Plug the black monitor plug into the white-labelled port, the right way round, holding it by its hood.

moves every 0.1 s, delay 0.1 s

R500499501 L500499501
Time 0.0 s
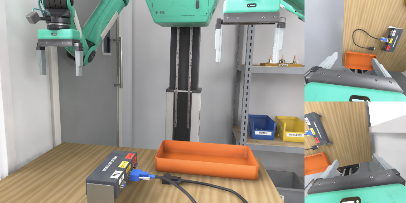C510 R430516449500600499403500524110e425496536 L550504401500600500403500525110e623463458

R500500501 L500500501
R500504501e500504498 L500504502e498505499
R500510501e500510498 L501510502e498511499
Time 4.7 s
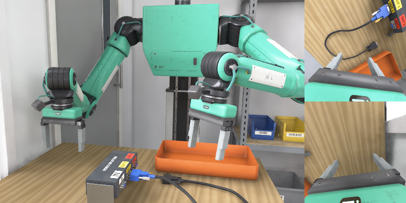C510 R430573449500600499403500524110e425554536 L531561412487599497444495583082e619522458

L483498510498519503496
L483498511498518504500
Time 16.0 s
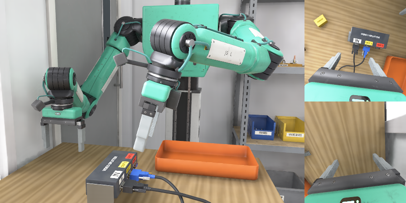C510 R430573449500600499403500524110e425554536 L494546386475597505518500598090e578502446

hold
hold
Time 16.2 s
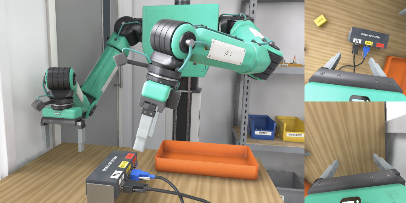C510 R430573449500600499403500524110e425554536 L494546386475597505518500598090e578502446

hold
hold
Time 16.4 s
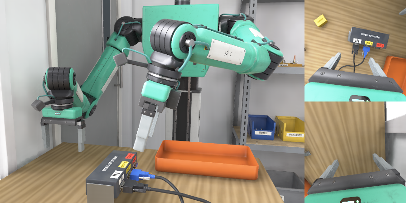C510 R430573449500600499403500524110e425554536 L494546386475597505518500598090e578502446

done
